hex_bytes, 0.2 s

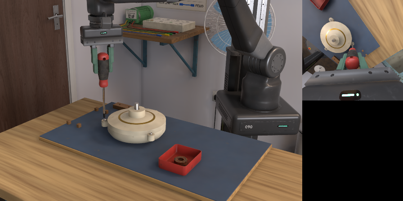R -136 308 1061, 0 100 0, -94 0 -35, 31. Camera 529, 0 36 93, 100 -1 0

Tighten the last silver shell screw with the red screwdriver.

7FD7F07F780780D2EBCD5
